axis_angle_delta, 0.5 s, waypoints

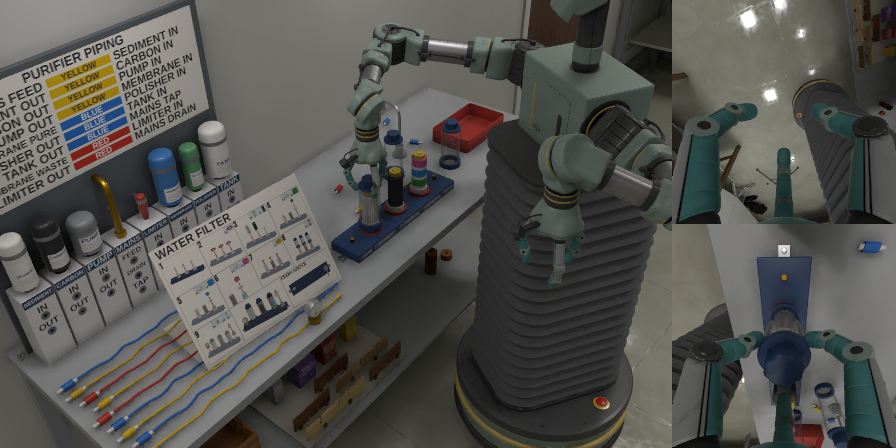R 510 -154 967, 0 1 -100, 2 -100 -1, 51, tips 0 -34 146, 29 18 146, -27 16 146. L 345 434 1121, 1 0 -100, 64 -77 1, 69, tips 0 43 147, 37 -21 147, -37 -21 147. Base. Camera 972 1310 2017, -19 -77 -60, -96 29 -6

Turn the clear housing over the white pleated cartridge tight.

right position: 0.1 -0.1 0.0; rotation: 0.00 0.00 -1.00 69.3; gripper: 3.6; thumb: 0.0 2.3 -0.9; index: -2.6 -1.8 -1.2; middle: 2.5 -1.4 -1.3
left position: 0.0 0.0 0.0; gripper: 7.0; thumb: 0.0 0.0 0.0; index: 0.0 0.0 0.0; middle: 0.0 0.0 0.0
base: 0.0 0.0 0.0
